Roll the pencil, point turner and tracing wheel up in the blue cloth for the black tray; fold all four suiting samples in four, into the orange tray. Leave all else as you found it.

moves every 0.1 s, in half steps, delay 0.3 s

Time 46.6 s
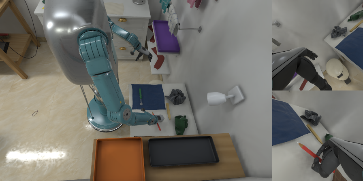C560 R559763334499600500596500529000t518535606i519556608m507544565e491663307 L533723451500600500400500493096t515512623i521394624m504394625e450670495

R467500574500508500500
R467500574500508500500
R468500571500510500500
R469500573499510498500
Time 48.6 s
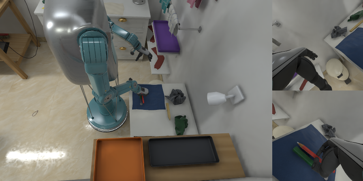C560 R535767389500600500600500507000t518535606i519556608m507544565e468678343 L533723451500600500400500493096t515512623i521394624m504394625e450670495

hold
Rt500501500i500498499
R500502500500502500500t501500500i500499500
Rt500499500i500501500
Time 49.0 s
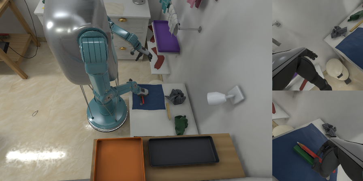C560 R535768389500600500600500507000t518535606i519556608m507544565e468678343 L533723451500600500400500493096t515512623i521394624m504394625e450670495

Rt500498500i500502500
R498500501500502500500t500497501i500503500
Rt500497500i500504500
Rt499496500i499506500m500499504
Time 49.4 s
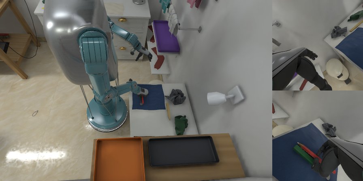C560 R535768389500600500600500506002t518534606i519557608m507544565e468678344 L533723451500600500400500493096t515512623i521394624m504394625e450670495

Rt500498500i499505500m500500506
Rm499500506
Rm499500505
Rm500500504
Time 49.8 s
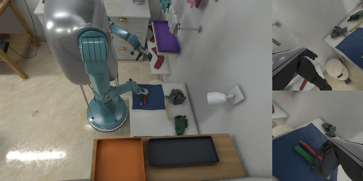C560 R534768389500600500600500505009t517530606i518563608m507543568e468678344 L533723451500600500400500493096t515512623i521394624m504394625e450670495

Rt500497500i500503500
R500490500t499493500i499507500
R502478499m500500501
R500472500
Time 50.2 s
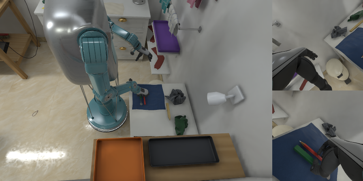C560 R534768389500600500600500505010t518529607i518565608m506543573e468678344 L533723451500600500400500493096t515512623i521394624m504394625e450670495

R505472498e502498475
R527480482e529496466
R554486463
R569490454
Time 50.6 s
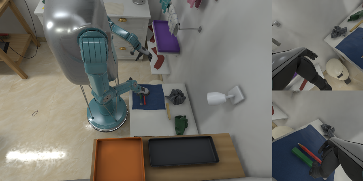C560 R535763389500600500600500505020t517523607i517571608m506543574e467678341 L533723451500600500400500493096t515512623i521394624m504394625e450670495

R571492453
R569492452
R569490454
R569490454
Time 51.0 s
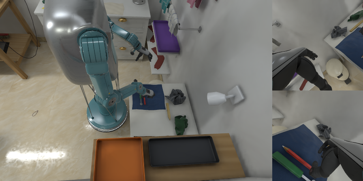C560 R548760380500600500600500505020t517523607i517571608m506543574e476677335 L533723451500600500400500493096t515512623i521394624m504394625e450670495

R569492454
R563496459
R556500464
R553504466
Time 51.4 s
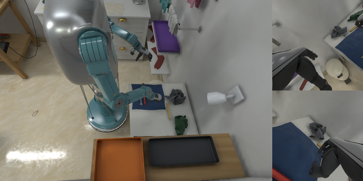C560 R562758370500600500600500505020t517523607i517571608m506543574e487674331 L533723451500600500400500493096t515512623i521394624m504394625e450670495

R553504466
R553504466
R550504469
R531502480
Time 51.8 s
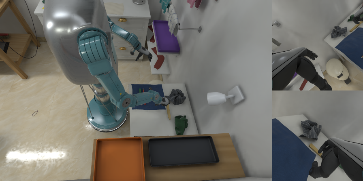C560 R575759362500600500600500505020t517523607i517571608m506543574e497671332 L533723451500600500400500493096t515512623i521394624m504394625e450670495

R510500493
hold
hold
hold
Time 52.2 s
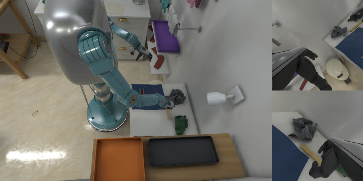C560 R581759358500600500600500505020t517523607i517571608m506543574e503668333 L533723451500600500400500493096t515512623i521394624m504394625e450670495

R501498502e496510491 L500498500e501508502
Re492520482 Le502516505
Re491528474 Le505524507
Re489530470 Le506528508
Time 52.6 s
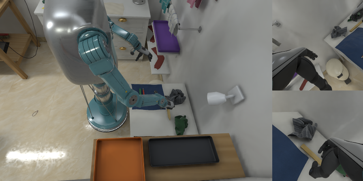C560 R581759359500600500600500505020t517523607i517571608m506543574e503669333 L533723451500600500400500493096t515512623i521394624m504394625e450670495

Re491534469 Le508532508
Re491536469 Le508536508
Re492536471 Le510536507
Re495534474 Le510536507
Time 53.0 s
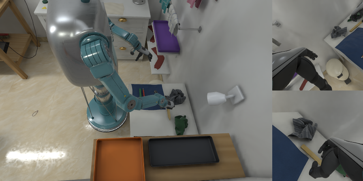C560 R581759359500600500600500505020t517523607i517571608m506543574e501675327 L533723451500600500400500493096t515512623i521394624m504394625e451676497

R500500500e497528477 Le509532505
Re497524484 L500500500e508526503
R499502498 L500502500e506518504
Le503510503
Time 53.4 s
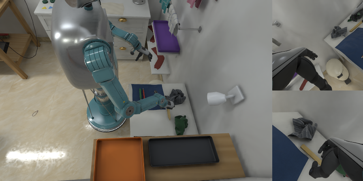C560 R581759359500600500600500505020t517523607i517571608m506543574e499682322 L533723451500600500400500493096t515512623i521394624m504394625e453684498

hold
hold
hold
R516510497
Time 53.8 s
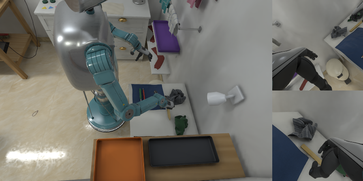C560 R581759358500600500600500505020t517523607i517571608m506543574e499685320 L533723451500600500400500493096t515512623i521394624m504394625e454686499

R531520495
R537524495
R534522494
R522514495
hold
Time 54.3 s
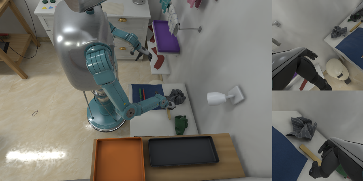C560 R585762358500600500600500505020t517523607i517571608m506543574e503684324 L533723451500600500400500493096t515512623i521394624m504394625e454686499

hold
hold
R500510500
R501520502
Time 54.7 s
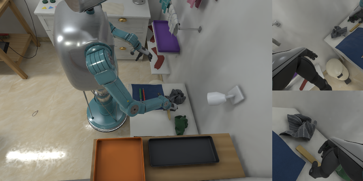C560 R588764357500600500600500505020t517523607i517571608m506543574e506684326 L533723451500600500400500493096t515512623i521394624m504394625e454686499

R501524502
R501522502
R500522500
R501522502
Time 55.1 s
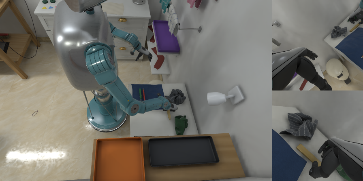C560 R589768357500600500600500505020t517523607i517571608m506543574e507684329 L533723451500600500400500493096t515512623i521394624m504394625e454686499

R501514502
hold
hold
hold
